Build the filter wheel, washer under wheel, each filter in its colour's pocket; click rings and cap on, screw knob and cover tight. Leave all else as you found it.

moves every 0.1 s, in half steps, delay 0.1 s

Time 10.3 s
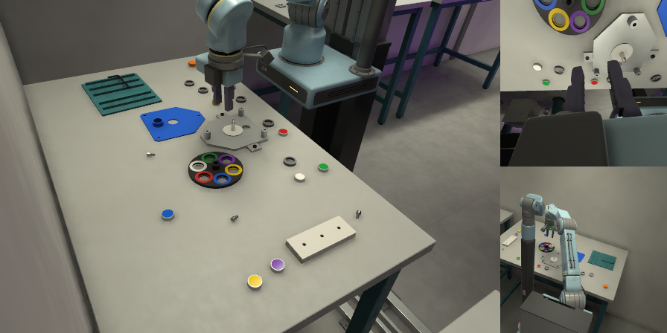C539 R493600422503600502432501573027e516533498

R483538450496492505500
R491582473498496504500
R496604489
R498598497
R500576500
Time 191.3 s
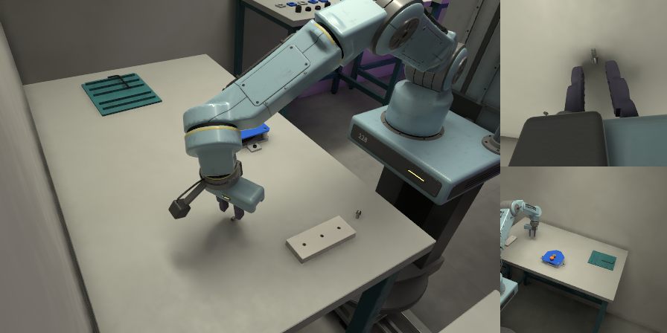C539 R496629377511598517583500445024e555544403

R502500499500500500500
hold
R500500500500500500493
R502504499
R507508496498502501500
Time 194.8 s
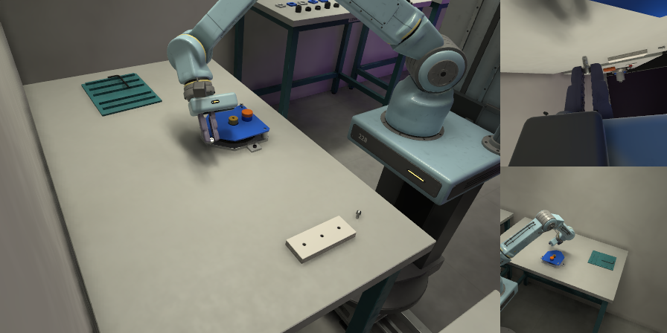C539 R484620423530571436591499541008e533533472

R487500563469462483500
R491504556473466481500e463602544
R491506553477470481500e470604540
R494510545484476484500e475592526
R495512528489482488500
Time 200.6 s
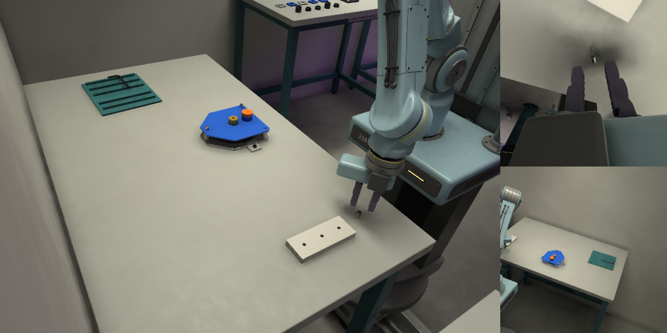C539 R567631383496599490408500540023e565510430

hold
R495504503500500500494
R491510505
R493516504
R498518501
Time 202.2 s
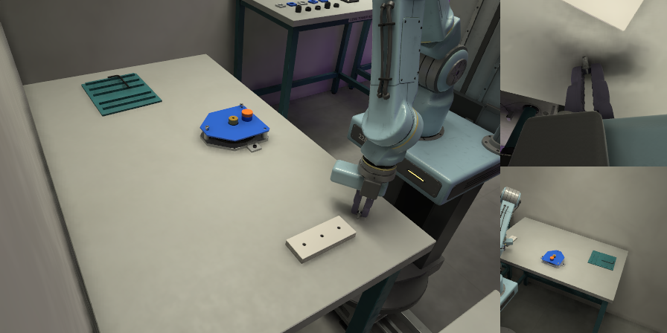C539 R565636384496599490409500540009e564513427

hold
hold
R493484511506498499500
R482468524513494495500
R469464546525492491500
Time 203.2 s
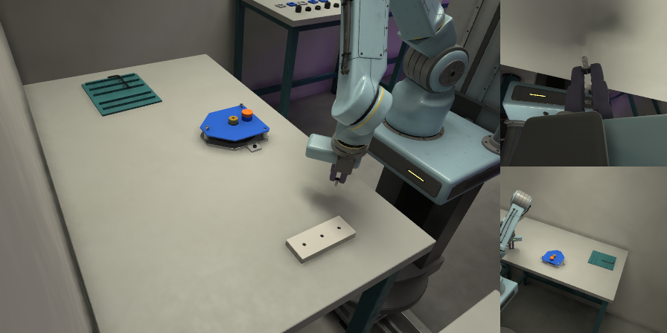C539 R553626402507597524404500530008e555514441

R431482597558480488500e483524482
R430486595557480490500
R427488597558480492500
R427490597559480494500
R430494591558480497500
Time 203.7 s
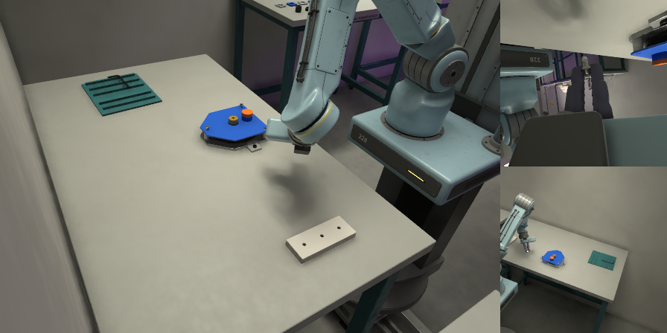C539 R534621428510571570401501513008e549521438

R435498583555480499500
R443504570547484501500e479548464
R461508545531488501500e480540477
R476510527517492502500
R490506510507496500500
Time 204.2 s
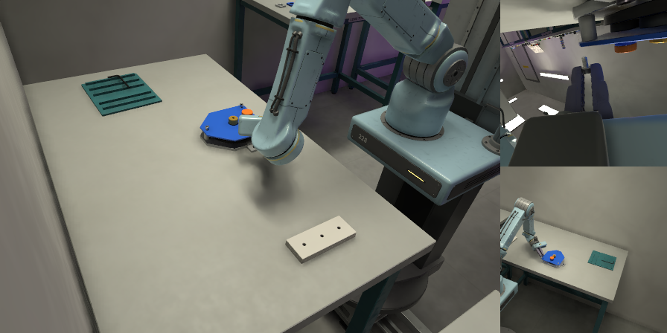C539 R519621448500535594400500500008e544532429

hold
R499500498
hold
R499502498
R499506498503498501500
R500510500
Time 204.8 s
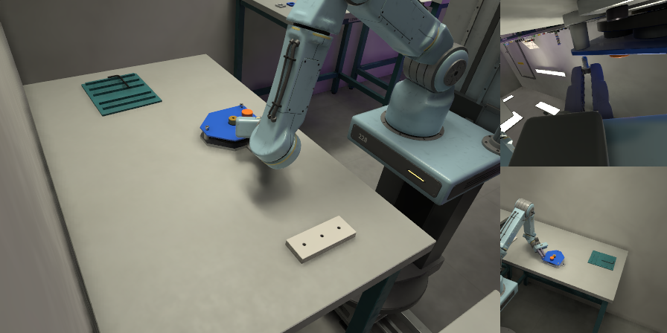C539 R517622449498532595400500498008e543533427

R500510500502500499500
R498510501
R500510500
hold
R500502500
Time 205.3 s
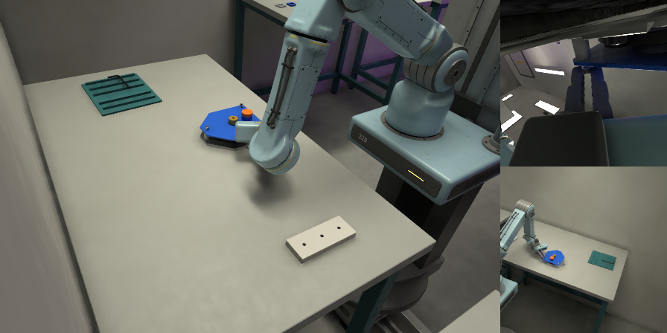C539 R517625449498531595400501498008e542536426

hold
hold
R500500500
R502500499500500500510
hold
hold
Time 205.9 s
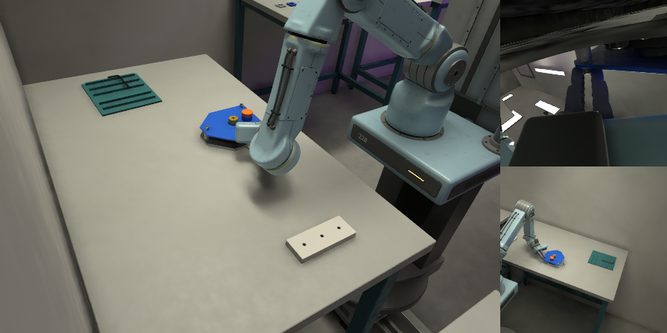C539 R518625449498531595400501498011e542536426

hold
hold
R504500500
R506498499
R505490493
R501480490498498501500
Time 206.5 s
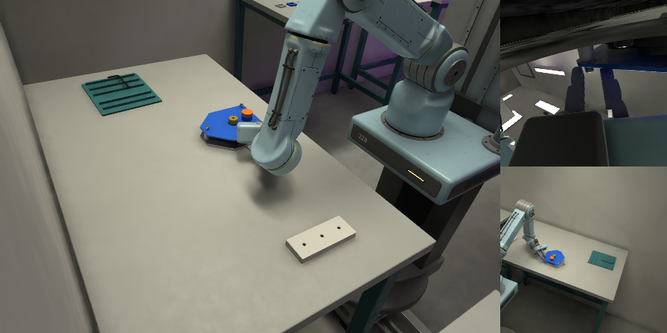C539 R518625448498531595400501497018e542536426

R494468501488490500500
R485460518477478497500
R476464535461464492500
R468476541449454488500
R469488543445450485500e543416627
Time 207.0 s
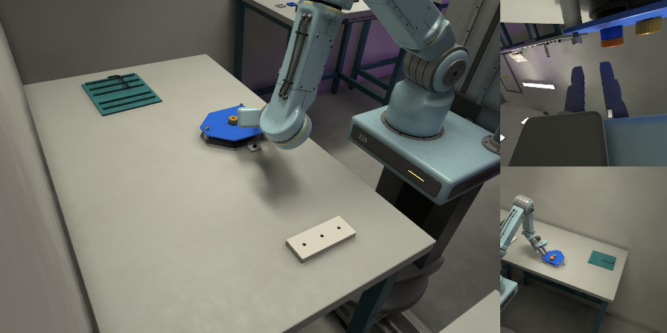C539 R515617451484546587402501481018e549522436

R472496539447450480500
R474500538451450475500
R477504536456452472500
R479508533460456470500
R483510531467462471500
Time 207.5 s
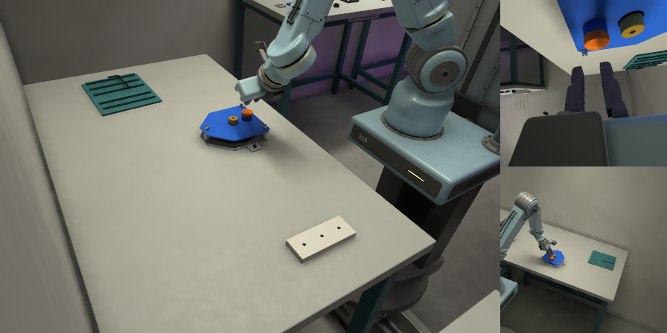C539 R508615462467584544421501438018e560505467

R484512528473468474500
R486512524476470474500
R486516524478470473500e484534597
R488522528479468471500e474554616
R488528528480468470500e468572622
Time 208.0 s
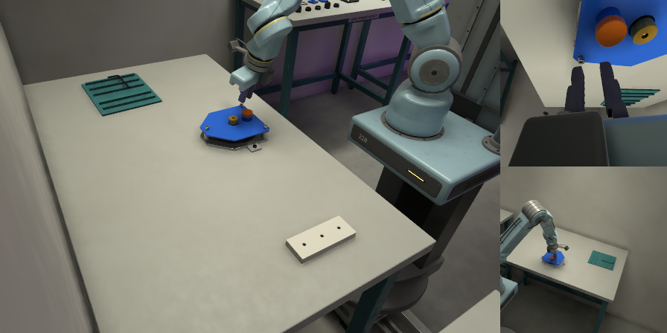C539 R504618469482597513445501416018e560508490

R492528523485472474500e471566590
R495532515490482483500e475546544
R499526505497492490500e483526514
hold
R501502502500498500500
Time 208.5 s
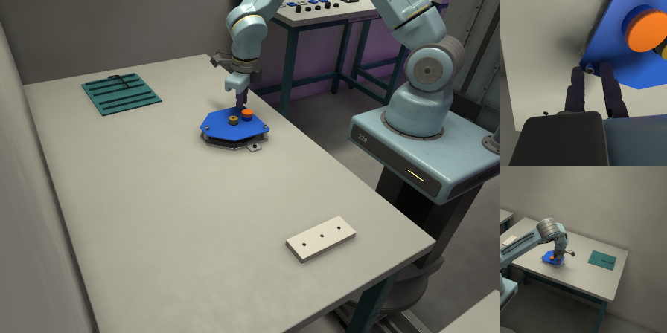C539 R502626474500600499463499407018e553522509

R500500500
hold
R499502498
R497502495501500502500
R496502493
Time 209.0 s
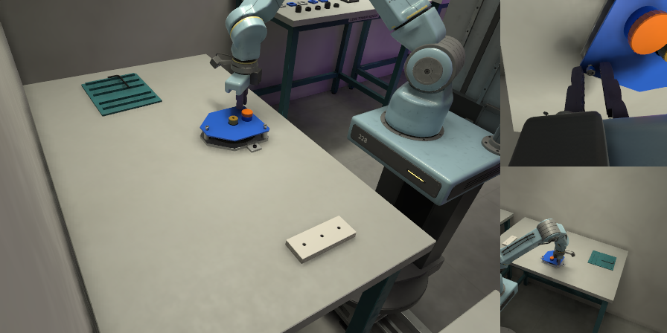C539 R502626474500600499464499407018e553522510

hold
R501500497500500500482
hold
hold
hold
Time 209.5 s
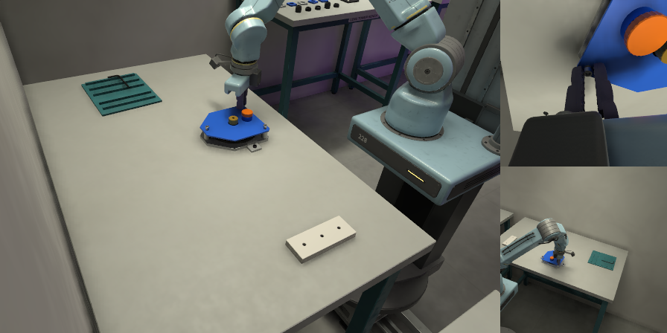C539 R502627474499600500464500407009e552522509

hold
hold
R502500499500520500500
R502502499500556500500
R503502498500584500500e500478461
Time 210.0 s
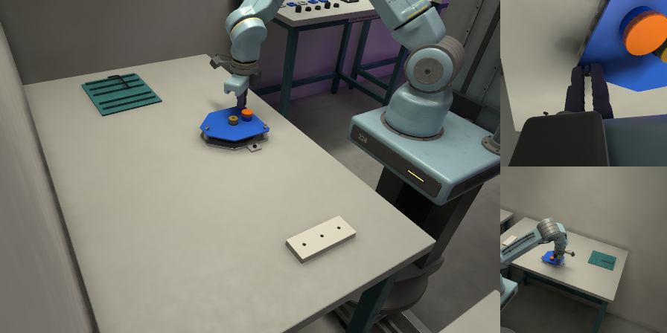C539 R502627474499600500459500409008e552522508

R502502496500598500500
R502502496502608499500
R502502496502610499500
R502502496502612499500
R500502496502616499500
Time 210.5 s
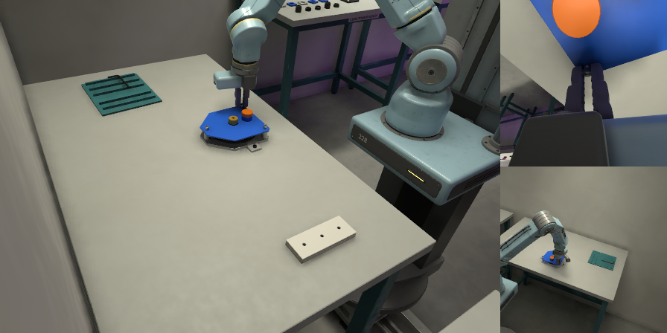C539 R502627473499600500403500477008e553516498

R500502496502618499500
R500502496502618499500
R498502497502618499500
R498502497502616499500
R499502498502618499500
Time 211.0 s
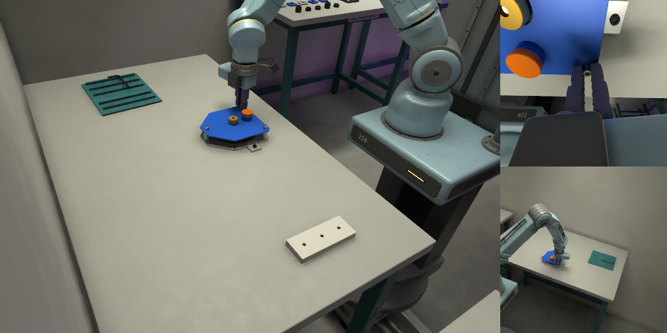C539 R502627472500600500437500577008e552513486

R497502499501618497500
R497502499501618497500
R498502501502620499500
R498502501502620499500e495500464
R499502503501616497500
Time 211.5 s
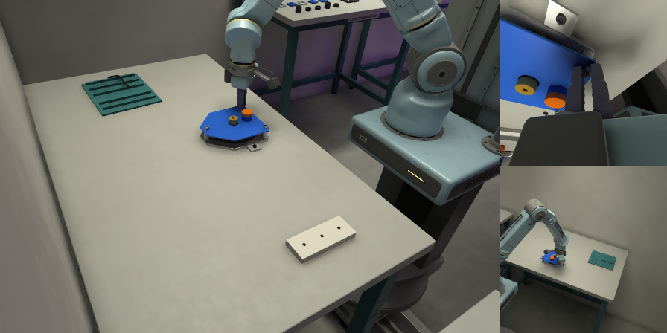C539 R501627472500600500542500591008e552512474

R499502503499618498500
R499502503499620498500
R501502502501616497500
R502502503502616499500
R502502503500618500500
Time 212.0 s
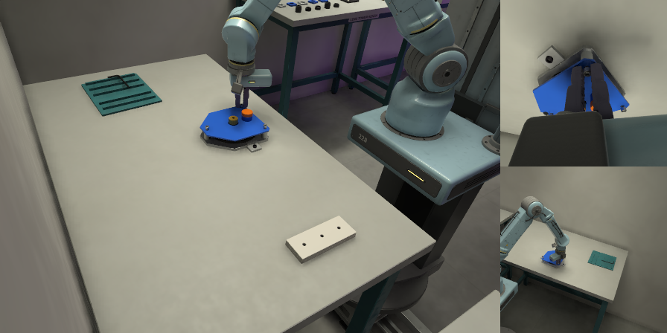C539 R500627473500600499600500503008e551513463

R504502502500620500500
R504502502500618500500
R504502502500618500500e498512457
R504502500500618500500
R504502500500618500500
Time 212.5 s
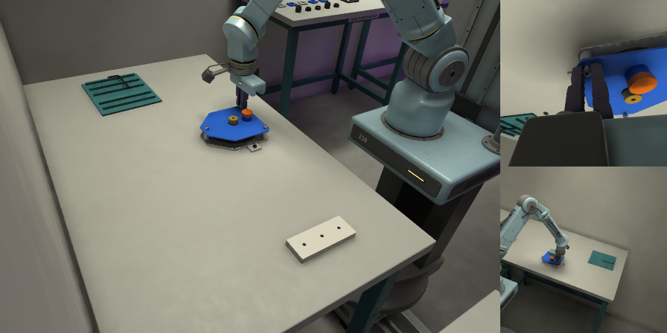C539 R501627474499600499556500417008e550515450

R504502500502614499500
R503502498502602499500
R503502498500582500500e497518463
R502502499500544500500
hold
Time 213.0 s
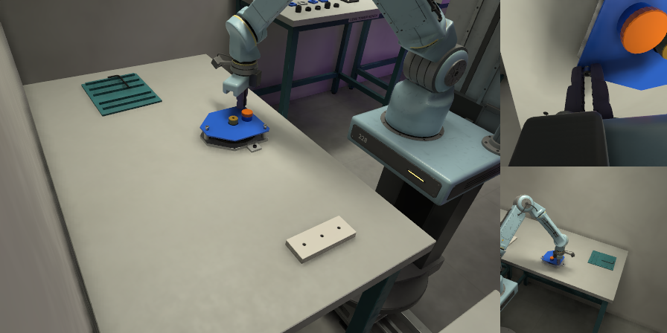C539 R502627473499600500451499413008e550521437

hold
R500502500500500500510
R500502500500500500508
hold
hold
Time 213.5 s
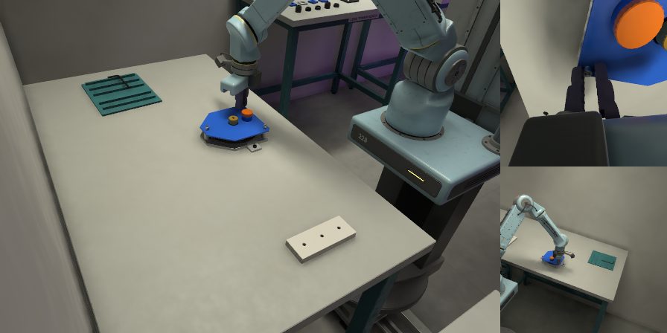C539 R502627474499600500446499416017e549521436

R499500498500498500500
R498498501500472500500
R499498505500436500500
R497498506500408500500
R494498506500392500500
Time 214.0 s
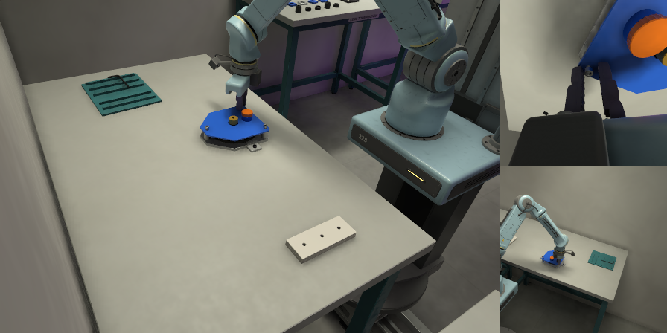C539 R502627474499600500476500403017e550519439

R491498501500384500500
R492498498498382501500e502482559
R493498495497382499500
R495498496499382498500
R496502493500382500500
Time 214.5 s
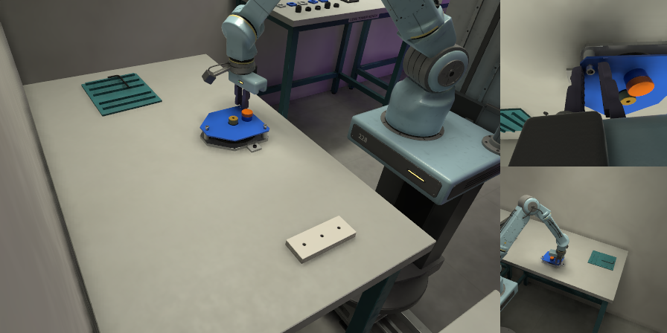C539 R500626474500600499575500434017e550514454

R498502492500382500500
R498500492500382500500
R501498490500382500500e504494546
R502498492497382499500
R503500494497384499500
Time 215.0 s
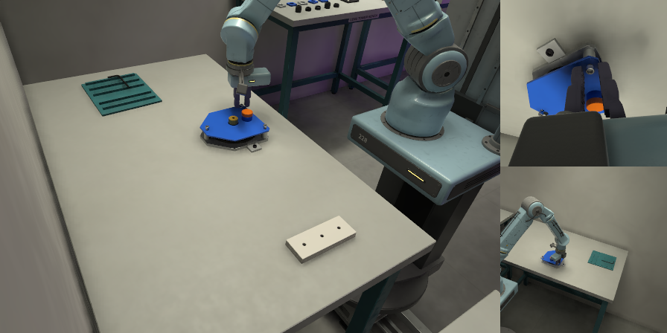C539 R500626472500600500592500539017e551512465

R506502494500384500500
R509500495500382500500
R510500497500382500500
R509500499498384501500
R507500500498382501500
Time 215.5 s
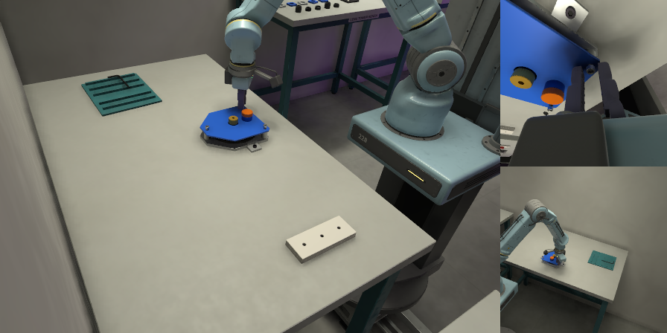C539 R501626470501600500506500600017e551512476

R506500503500382500500
R507500505500380500500
R508500507500382500500
R507500508498382501500e504510551
R503500505497384499500e503512554
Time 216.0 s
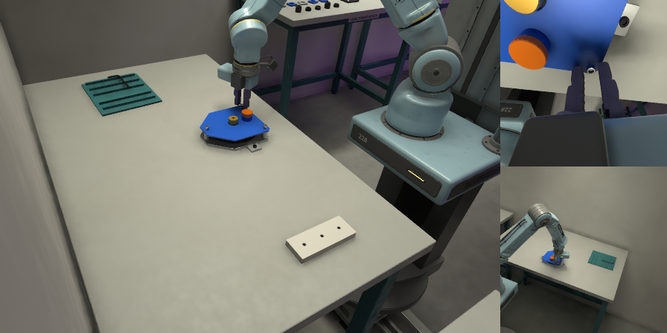C539 R503626472500600501413499549017e553513487

R501500509500384500500
R498500508500386500500
R498500508498388501500
R496500509498392501500
R496500505500396500500
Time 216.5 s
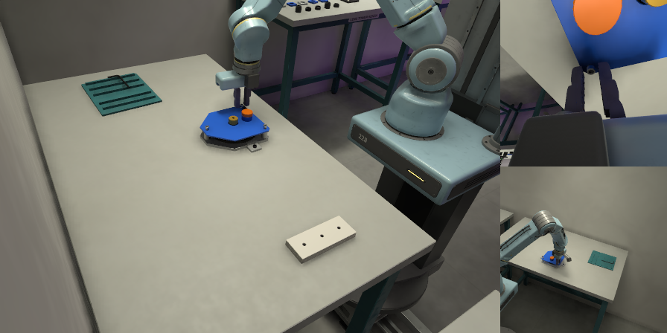C539 R503626473499600501411500455017e553516499

R494502501500404500500
R495502499499426498500
R496502498499462498500e496514516
R497502495500492500483
hold
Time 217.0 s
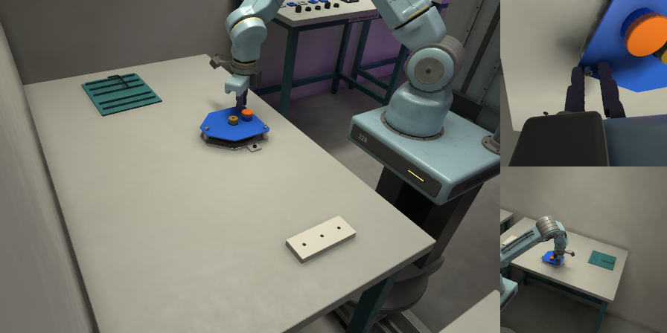C539 R502627474499600500464500407017e553520506

hold
hold
hold
hold
R500500500500516500500
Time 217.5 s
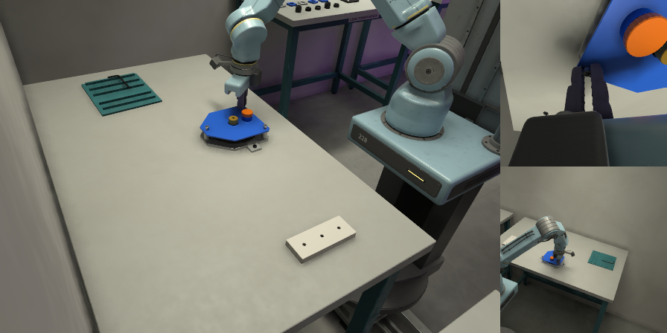C539 R502627474499600500464500407008e552520506

R502500499500552500500
R502500499500582500500
R503500498500598500500
R502500496500606500500
R502500496502610499500
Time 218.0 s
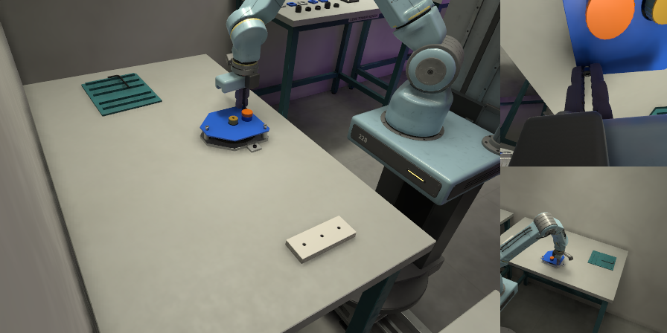C539 R502627473499600500415499448008e553518501

R501500497502612499500e498488464
R501500497502614499500
R501500497502618499500
R501500497502618499500
R499500498502620499500
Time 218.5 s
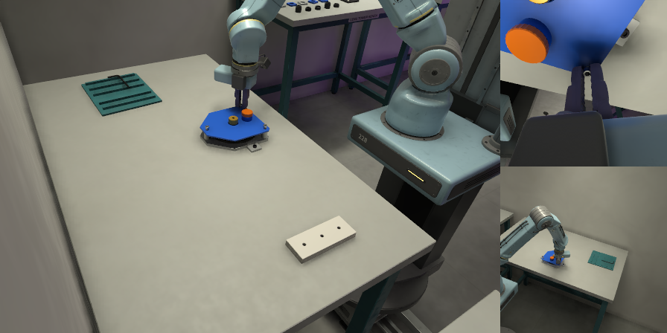C539 R502627472500600500408500540008e552514491

R499500498502618499500
R499500498501618497500
R499502498501618497500
R500502500501620497500e496498461
R500502500501618497500
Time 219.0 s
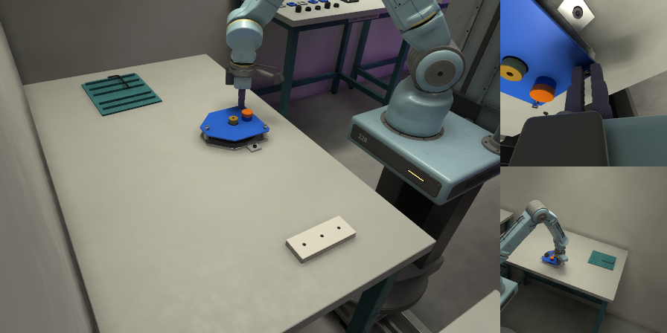C539 R501627472500600500496500600008e552512479

R500502500501618497500
R500502500501620497500
R501502502501618497500
R501502502501616497500e496504465
R501502502499618498500
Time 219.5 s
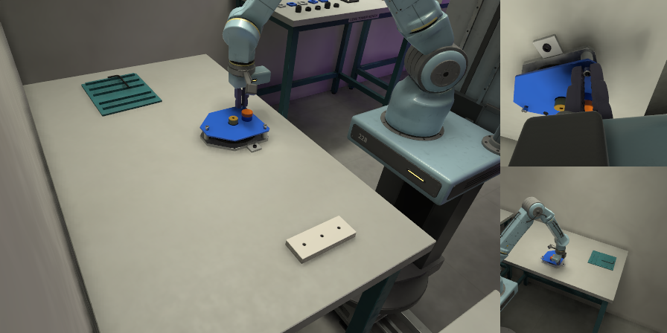C539 R500627472500600500593500538008e551512467

R501502502499618498500
R501502502499620498500
R503500501500618500500
R503500501500618500500
R503500501500618500500
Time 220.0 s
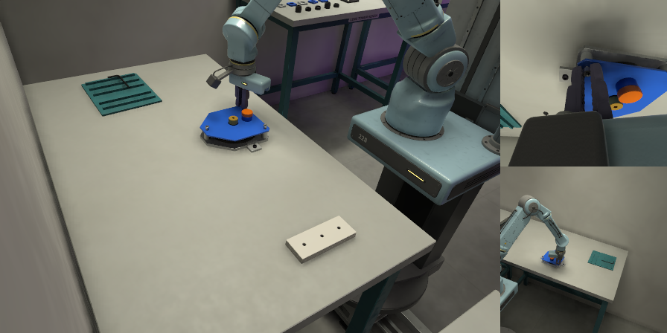C539 R501627473500600499574500433008e550514456

R503500501500618500500
R503500501500618500500e497516451
R504500500502614499500
R502500499502604499500
R502500499500586500500
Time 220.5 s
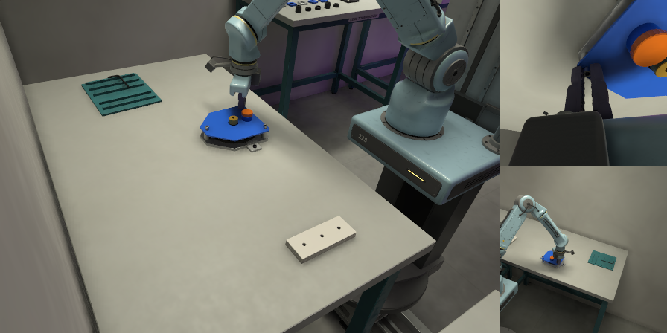C539 R502627474500600500474500403008e550518442

R500500500501548502500
hold
hold
R498500501500498500510
R498500501500498500509
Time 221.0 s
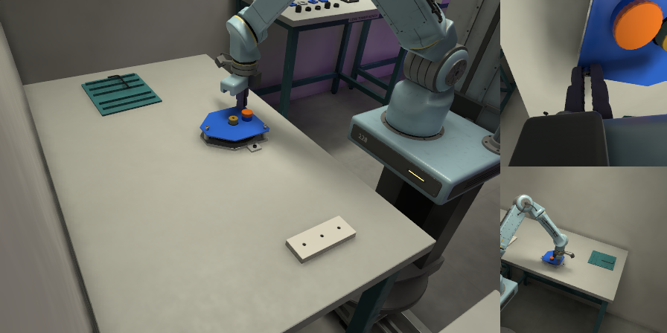C539 R502627473499600500446500416008e549521436

hold
hold
hold
R500500500500476500500
R500500504500440500500e504480539
R497498506500410500500
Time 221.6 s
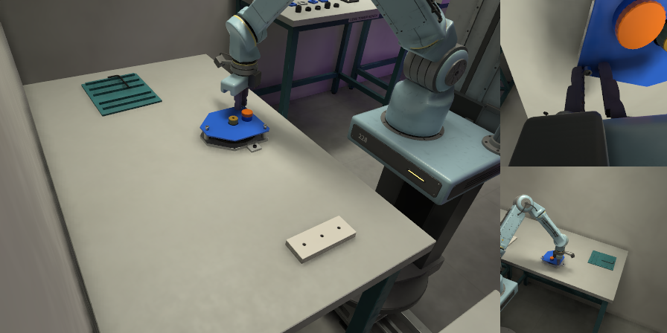C539 R502627474499600500448500414017e549521437

R494496506500392500500
R494498501499382498500
R492500498497382499500
R491500496498382501500
R494500494500382500500
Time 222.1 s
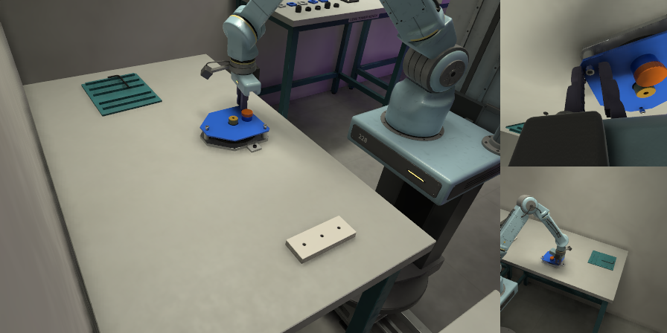C539 R501626474500600500538500407017e550515451

R496500493500382500500
R498500492499384498500e501492550
R498498492499382498500
R500498493498382501500
R502500492498382501500
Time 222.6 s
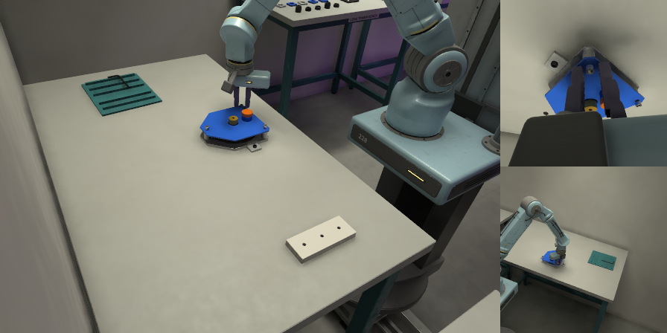C539 R499626472501600500600499504017e550513464

R505500493500382500500
R506500494500382500500
R509500495500382500500
R508500498500382500500
R508500498500382500500
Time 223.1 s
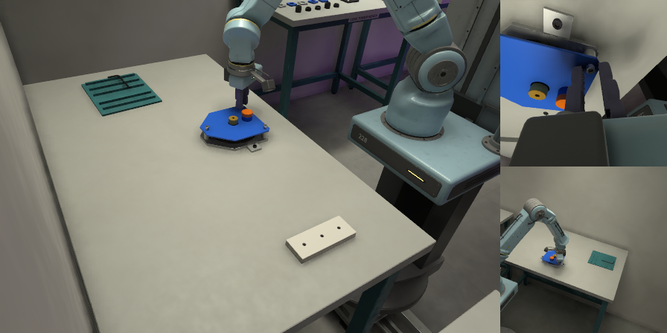C539 R501626471501600500540500592017e551512474

R510500501499382498500
R508500502499382498500
R506500503498382501500e504506551
R506500506498382501500
R505500509498384501500
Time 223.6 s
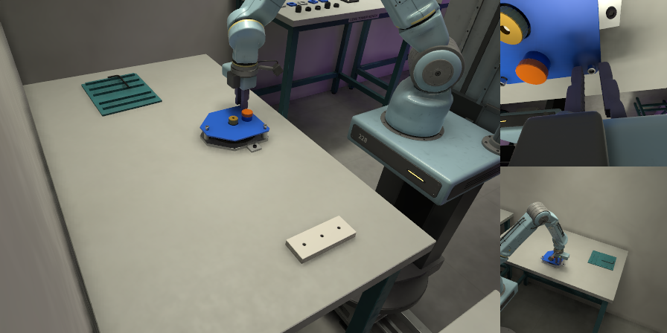C539 R503626471500600501435500576017e552513485

R504500507500382500500
R502500508500384500500
R501500509497386499500
R498500508497388499500
R495500507500392500500
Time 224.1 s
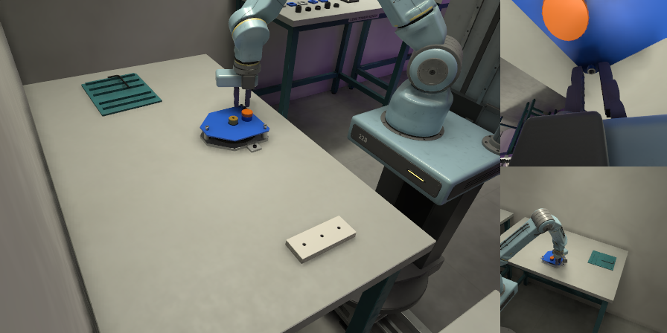C539 R503626473500600501403500476017e553515497

R494502506500396500500
R493502504498404501500
R496502500498422501500e496520530
R495502496500460500500
R497502495500490500483
